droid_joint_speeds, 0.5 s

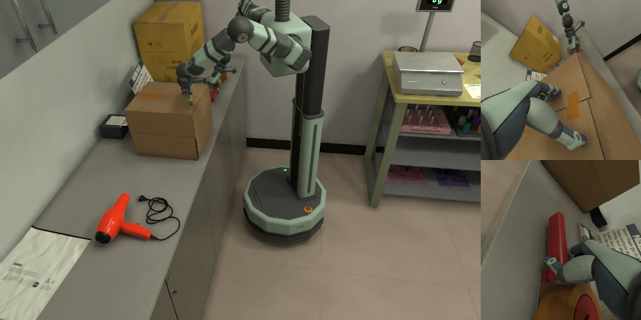R joints 81 94 42 114 -1 7 -121, 312 -384 821, 5 -8 -100, 87 50 0, 0, tips 37 38 98, 16 57 106, 4 43 105, -10 39 99. L joints 128 12 18 90 -22 -38 -76, 507 58 1063, 0 -3 -100, 3 100 -3, 81, tips 13 9 102, 18 -89 104, 3 -90 105, -11 -90 102. Torso joints 822. Base. Camera 653 1513 1895, -19 -74 -64, -96 28 -4

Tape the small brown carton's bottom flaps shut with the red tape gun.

[0.00, 0.00, 0.00, 0.00, 0.00, 0.00, 0.00, 0.90, 0.006, -0.032, 0.012, -0.001, 0.024, 0.005, 0.000, 0.015, 0.002, -0.002, 0.014, 0.002, 0.00, 0.00, 0.00, 0.01, 0.00, 0.00, 0.00, 0.00, 0.000, 0.000, 0.000, 0.000, 0.000, 0.000, 0.001, -0.002, 0.000, 0.000, 0.000, 0.000, 0.000, 0.000, 0.000, 0.000]
